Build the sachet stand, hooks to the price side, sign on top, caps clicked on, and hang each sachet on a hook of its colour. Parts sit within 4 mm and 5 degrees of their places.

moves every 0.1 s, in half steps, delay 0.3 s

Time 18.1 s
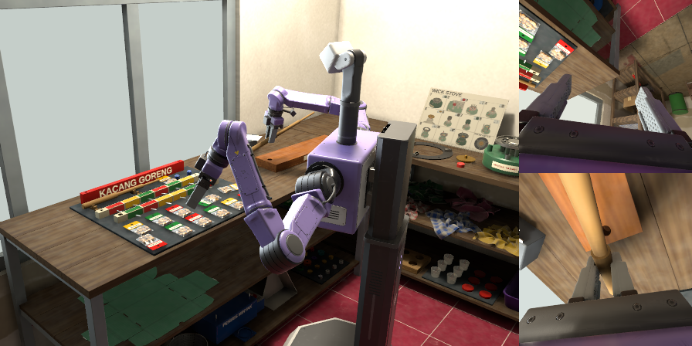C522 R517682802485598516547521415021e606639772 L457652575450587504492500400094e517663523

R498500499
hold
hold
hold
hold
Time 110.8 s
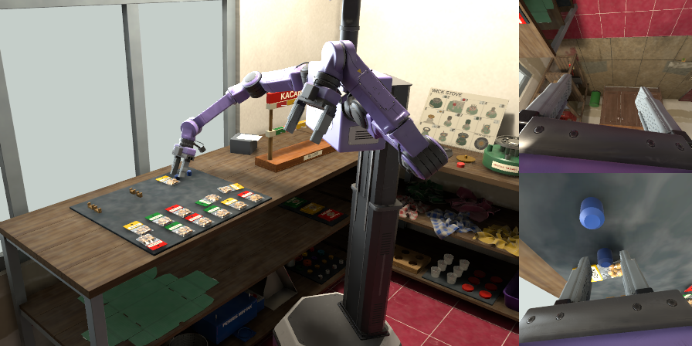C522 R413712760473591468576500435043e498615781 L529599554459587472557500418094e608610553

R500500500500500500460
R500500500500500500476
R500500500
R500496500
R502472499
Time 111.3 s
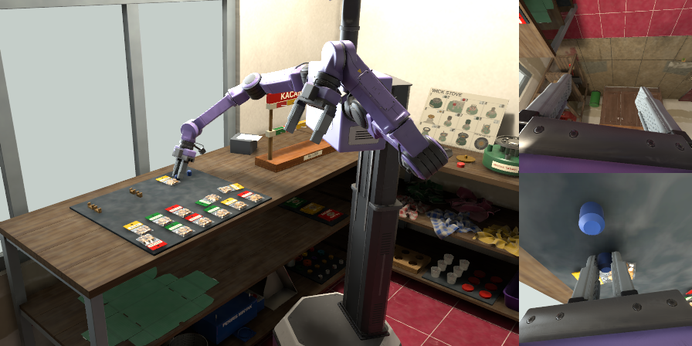C522 R413713760472591468576500435021e497615780 L529599554459587472557500418094e608610553

R506442498499498498500
R517408495495492497500
R534386489489486497500
R553376481482476496500
R568374477478470496500
R580376476476464496500
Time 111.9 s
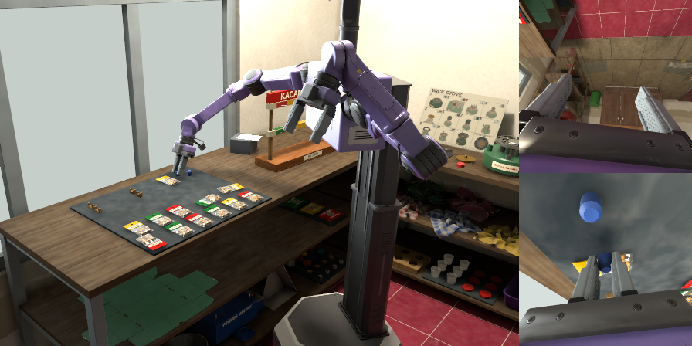C522 R414704759473590467577499436021e500607787 L529599554459587472557500418094e608610553

R587380478479462498500
R590382482481460499500
R594386487485460500500
R599390492490460501500
R603394499494460502500
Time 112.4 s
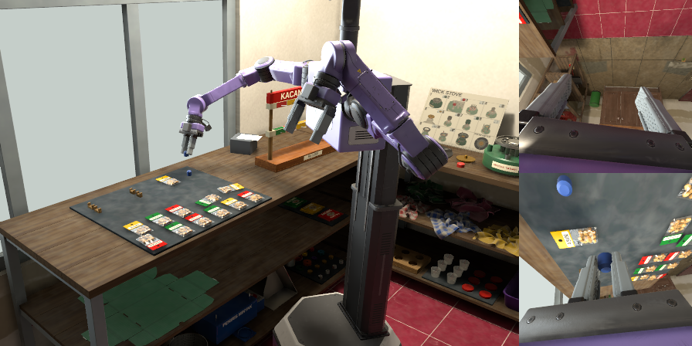C522 R428679755483585451588491454021e515598800 L529599554459587472557500418094e608610553

R609400505499460502500
R611404511503458503500
R615410518509458502500
R616414524513458503500e579512522
R616418530515460502500
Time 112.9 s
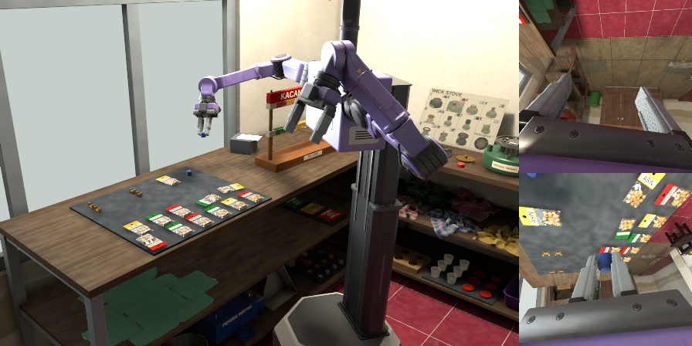C522 R451656755497583444598491482021e532599809 L529599554459587472557500418094e608610553

R616422537518460504500
R618424545519458503500
R618426551519458503500
R615426558517458502500
R612428563517458502500
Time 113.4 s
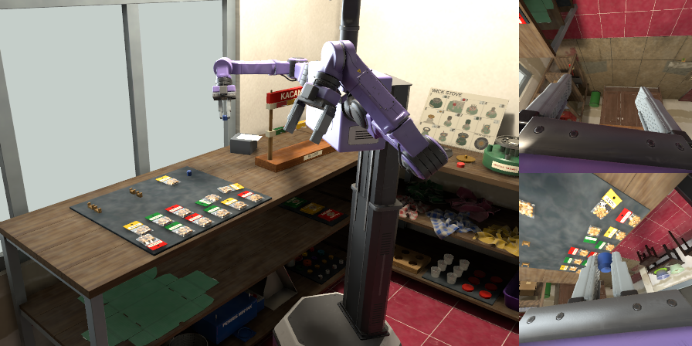C522 R471641760507587452600495505021e548602813 L529599554459587472557500418094e608610553

R610428567515456502500
R605430575511454501500e581456494 Le500500500
R599432583506452500500
R594436593502452501500e587410478
R581442600498452501500e585388469
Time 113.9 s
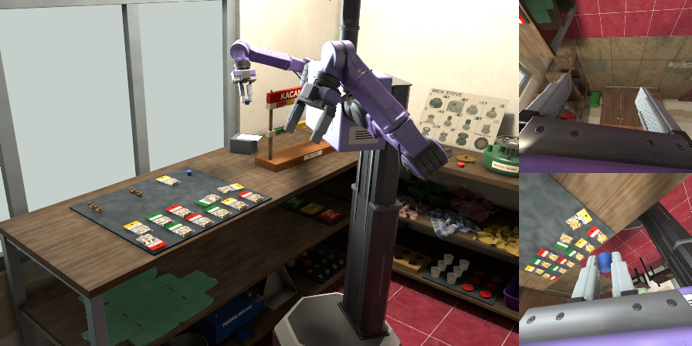C522 R496626774516593467593496536021e564600813 L529599554459587472557500418094e608610553

R571450609494452500500
R557464617491452496500
R545482618488454495500
R528512594491466496500
R515534562493478498500
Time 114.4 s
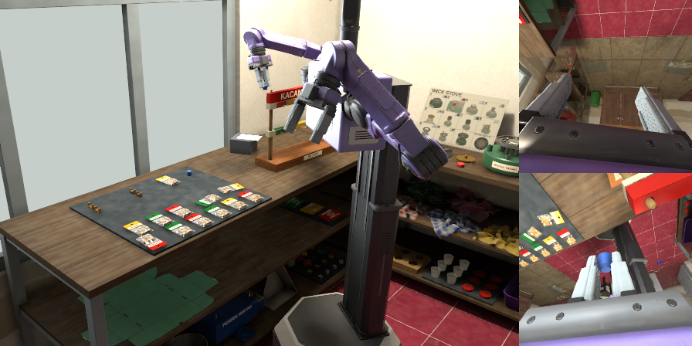C522 R512615793526592472577498564021e580580807 L529598554459587472557500418094e608610553

R507536531498488499500
hold
hold
hold
hold
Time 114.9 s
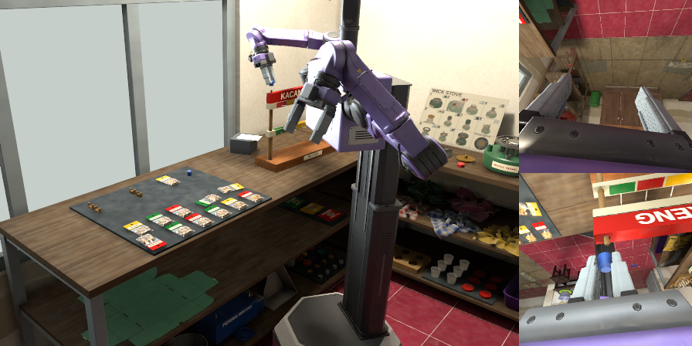C522 R515619806532590472566500575021e580574805 L529598554459587472557500418094e608610553

hold
R501504502
R501508504
R501510504
R501512504
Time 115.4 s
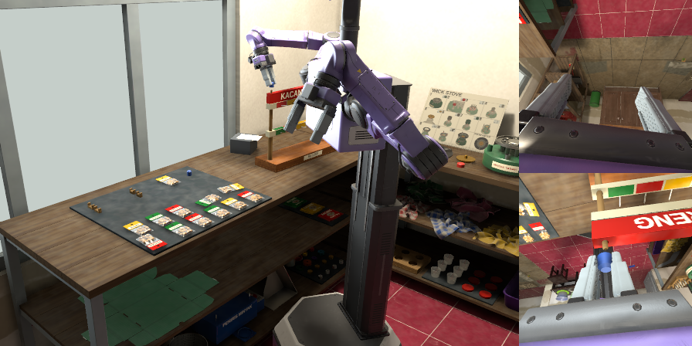C522 R515619806532591473565500576021e580574805 L529599554459587472557500418094e608610553

R501514502
R501514502
R500514500
R500514500
R500514500
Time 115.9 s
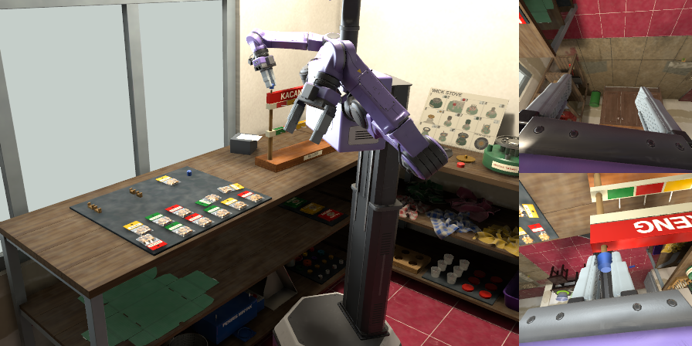C522 R516622807532591472565500576021e580575805 L529599554459587472557500418094e608610553

R500514500
R500514500
R500516500
R500514500
R500514500
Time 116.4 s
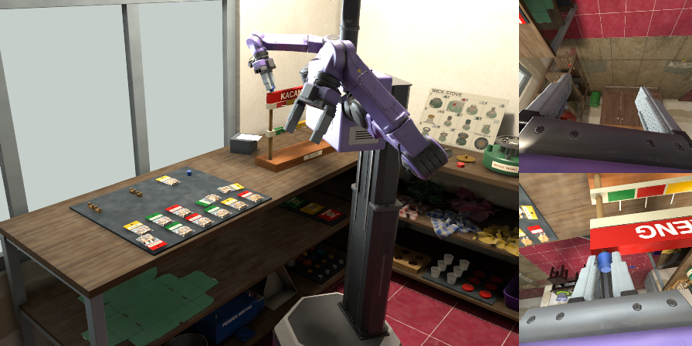C522 R516624807532591472565500576021e580577806 L529599554459587472557500418094e608610553

R499520502
R499524502
R497526505
hold
hold
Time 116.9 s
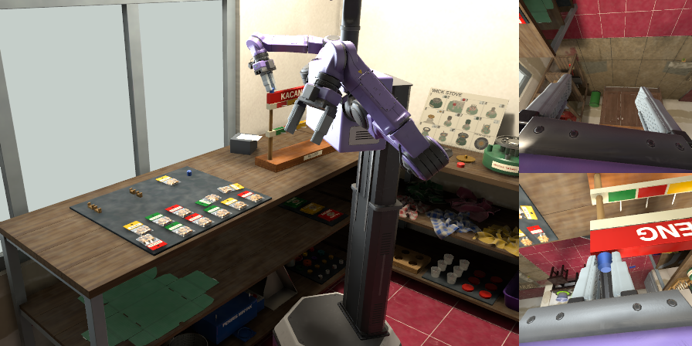C522 R516625806532590472565500576021e580578806 L529599554459587472557500418094e608610553

hold
R500520506
hold
hold
R499514504
R499508504
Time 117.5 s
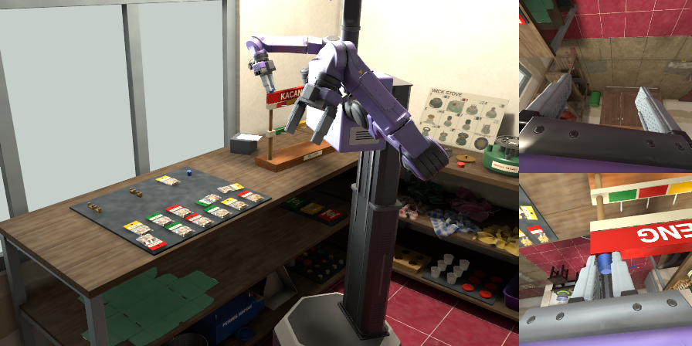C522 R516626806532590472565500576021e580578806 L529599554459587472557500418094e608610553

R499502504
R499498504
R499498504501500502500
hold
hold
hold
